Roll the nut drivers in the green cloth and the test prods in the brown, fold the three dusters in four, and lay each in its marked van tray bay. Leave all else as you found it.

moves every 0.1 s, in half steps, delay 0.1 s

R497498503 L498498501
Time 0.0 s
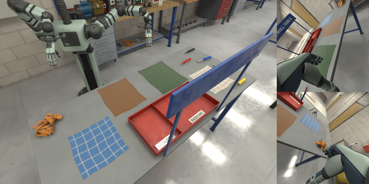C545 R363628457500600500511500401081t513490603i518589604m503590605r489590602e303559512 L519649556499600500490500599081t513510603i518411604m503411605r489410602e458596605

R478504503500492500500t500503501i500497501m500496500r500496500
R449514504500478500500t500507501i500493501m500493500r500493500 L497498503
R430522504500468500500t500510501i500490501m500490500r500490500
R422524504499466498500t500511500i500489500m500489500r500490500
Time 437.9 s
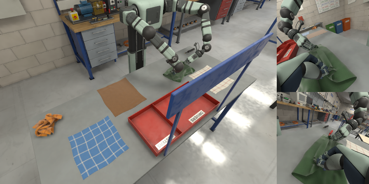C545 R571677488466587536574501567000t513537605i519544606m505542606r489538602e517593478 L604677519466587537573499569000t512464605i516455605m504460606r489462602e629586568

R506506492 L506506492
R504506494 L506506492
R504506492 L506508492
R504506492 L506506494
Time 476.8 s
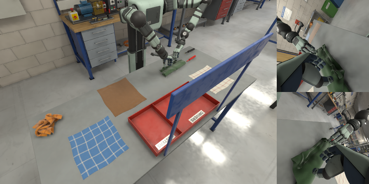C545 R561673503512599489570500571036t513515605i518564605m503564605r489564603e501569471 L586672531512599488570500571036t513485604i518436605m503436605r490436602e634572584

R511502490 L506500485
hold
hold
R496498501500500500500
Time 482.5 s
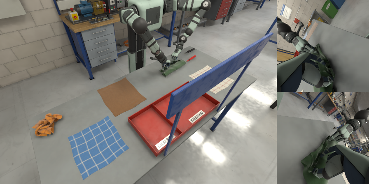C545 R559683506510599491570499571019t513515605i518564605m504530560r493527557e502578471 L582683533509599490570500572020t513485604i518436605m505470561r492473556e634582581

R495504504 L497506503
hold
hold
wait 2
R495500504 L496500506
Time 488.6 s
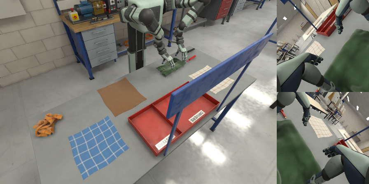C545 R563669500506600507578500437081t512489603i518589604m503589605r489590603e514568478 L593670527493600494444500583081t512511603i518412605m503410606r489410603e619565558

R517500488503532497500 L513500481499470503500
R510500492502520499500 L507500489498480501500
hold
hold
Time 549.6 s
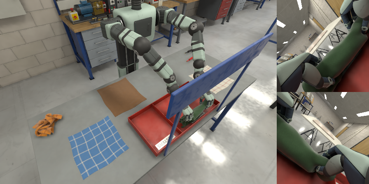C545 R574674372523596487546477414010t510523604i517549606m503543606r490538602e504584420 L607675394504597477454522586022t514491605i517452605m503460606r489460603e590586480

R497504509506500504500 L495504510503500503500
R497504509506500504500 L497504509505500503500
R495504510506500504500 L497504509506500504500
R495504510506500504500 L495504510506500504500
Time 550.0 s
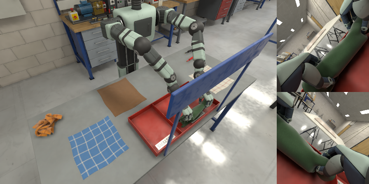C545 R574675374520598491547483414010t510523604i517549606m503543606r490538602e505584420 L606676396502598480453518586022t514491605i517452605m503460606r489460603e590586481

R495504510506500504500 L495506510506500504500
R495506510506500504500 L497504509505500503500
R496506508505500503500 L497504509505500503500
R496504508505500503500 L495504510506500504500
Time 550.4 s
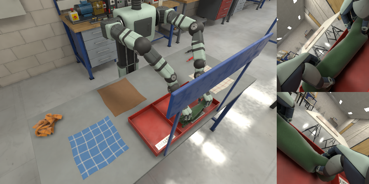C545 R573677376517598495548487413010t510523604i517549606m503543606r490538602e505584420 L606678398499599484453514587022t514490605i517452605m503459606r489460603e590587481

R496504508506500504500 L496506508506498504500
R496506508506500504500 L496506508505498503500
R496508506503500503500 L496506508503500503500
R496508506503500503500 L497506505503500503500
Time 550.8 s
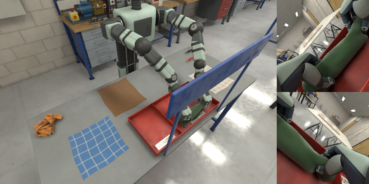C545 R573679377514599499548492413010t510524604i517549606m503543606r490538602e506585421 L605680399497599488452509587022t514490605i517452605m503459607r489460603e590587480

R496506508505502503500 L497508505505500503500
R497502505
R497500503503500501500 L497500505
hold
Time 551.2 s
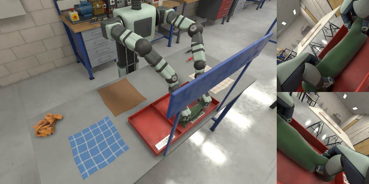C545 R573680378513599501548495412010t510524604i517549606m503543606r490538602e506586421 L605681400495599491452506587022t514490605i517453605m503459607r489459603e589589480

hold
hold
hold
hold
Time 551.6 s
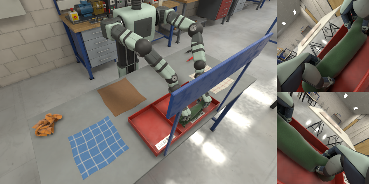C545 R572680378512599502548495412010t510524604i517549606m503543606r490538602e506587421 L605681400495599491452506587021t514490605i517453604m503459607r489459603e589589480

R499500503 L497500503i500506499
R499504503 L497504503501500502500
R499506503 L496506501t500482497
R499506503 L498508501
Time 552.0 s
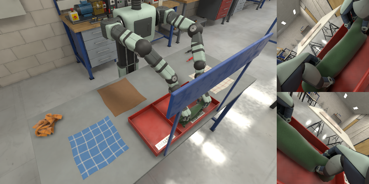C545 R573681378513599502548495412010t510524604i517549606m503543606r490538602e506588422 L605682400494599491452505587021t514490605i518453605m503459607r489460603e589590480

R497506503 L496508501
R498494501 L499494503
R498492501
Lr501503498
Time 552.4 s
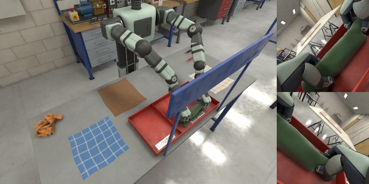C545 R573681378513599502548495412010t510524604i517549606m503543606r490538602e506588422 L605682400494599491452505587019t514489604i518454605m503460606r489460603e589590480

hold
L497496503t500484498i499505498
hold
hold
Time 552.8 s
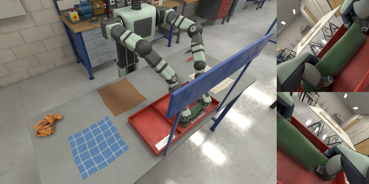C545 R573681378512599502548495412010t510524604i517549606m503544606r490538602e506588421 L605682400494599491452505587018t514487604i517454605m503460606r489460603e589590480

Lt500484498
Lr501503499
hold
hold
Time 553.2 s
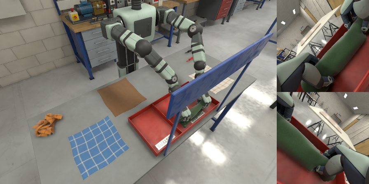C545 R573681378512599502548495412010t510524604i517549606m503544606r490538602e506588421 L605682400494599491452505588018t514487605i517454605m503460606r489459603e589590480

hold
R497500503 L496498506
R496502506t503511498i500493498m500498499r499504501 L492502509t500486498i500502499m500501498r500499499
R496502506t503501500i501504500m500509500r499515502 Lt499494499i501490501m500488500r499489501
Rt502491500i500513500m500522501r499522502 Lt499501500i501480501m500474501r499473501
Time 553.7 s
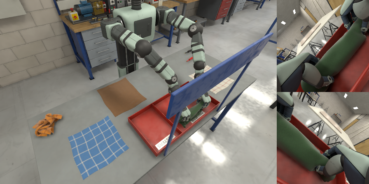C545 R572682378512599502548495412010t510524604i517549606m503544606r489540602e506588421 L605682400494599491452505587018t514487605i517453605m503459606r489458603e589589480

Rt502489500i500515499m500517499r500520500 Lt499504500i501483500m501476500r500479500
Rt501488500i500515499r501512499 Lt499507500i500482499m501485498r501486499
Ri500508499m500506499r501507498 Li500491499m500492498r501493498
Rt500498500i500502500r501505499 Lt500501500i500496500
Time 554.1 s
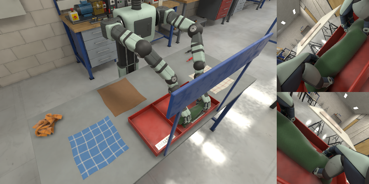C545 R572682378512599502548495412040t513512604i518567605m503563606r489562603e506588422 L604683400494599491452505587046t512490604i518430605m504434605r489434603e589589480

Ri500499500m500503500 Li500501500m500498500
Rr500502500
Lr500499500
hold
hold
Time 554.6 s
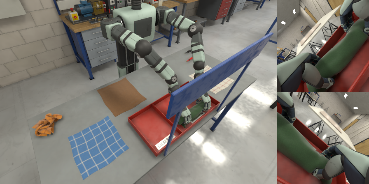C545 R572682378512599502548495412041t513513604i518566605m503566606r490566602e506588422 L604683401494599491452505587046t513490604i518431605m504432605r489431602e589589480

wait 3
R498488501 L499488503
R498478501 L499478503
R497474503 L498474501
R497476503 L498474501
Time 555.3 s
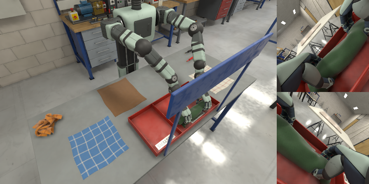C545 R572680378512599502548495412041t513513604i518566605m503566606r490566602e506585421 L604680400494599491452505587046t513490604i518431605m504432605r489431602e590586480

R496476501 L497474503
R496474499 L499474504
R496474499 L501476504
R496476501 L501476504
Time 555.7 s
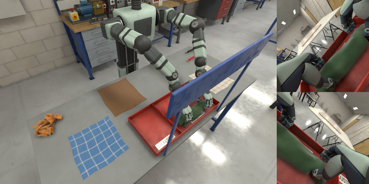C545 R572675378512599502548495412041t513513604i518566605m503566606r490566602e505581420 L604676401494599491452505587046t513490604i518431605m504432605r489431602e591583481

R496476501 L499476503
R494474502 L499474504
R485468507 L498468513
R478462509 L497462524
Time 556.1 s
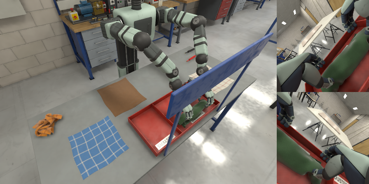C545 R571669378512599502548495412041t513513604i518566605m503566606r490566602e503575420 L605670401494599491452505587046t513490604i518431605m504432605r489431602e592577483

R475458512 L497458528
R475460512 L497460528
R482474508 L497474518
hold
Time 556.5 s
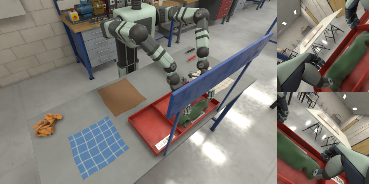C545 R567662380513599501548495412041t513513604i518566605m503566606r490566602e500567419 L605662406494599491452505587046t513490604i518431605m504432605r489431602e595570487

hold
L498500501
hold
hold
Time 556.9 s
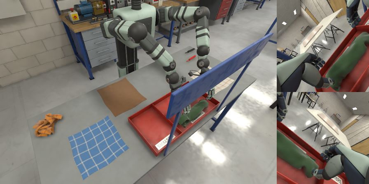C545 R566661380512599502548496412041t513513604i518566605m503566606r490566602e499566418 L604662407494599491452505587046t513490604i518431605m504432605r489431602e595569487

hold
L499498503
hold
L499498503
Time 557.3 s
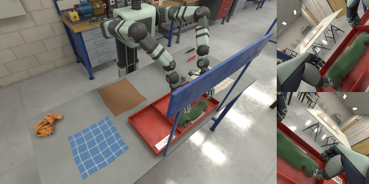C545 R566661380512599502548495412041t513513604i518566605m503566606r490566602e499566418 L604661407494599491452505587046t513490604i518431605m504432605r489431602e595569487

L499498503
hold
B499501500
B497506500
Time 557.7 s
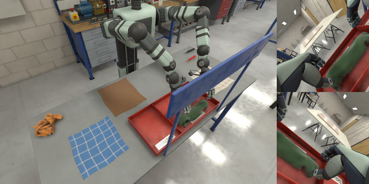C545 R566661380512599502548495412041t513513604i518566605m503566606r490566602e499566418 L605661407494599491452505587046t513490604i518431605m504432605r489431602e595569487

B494513500
B491520500
B488526500
B486532500
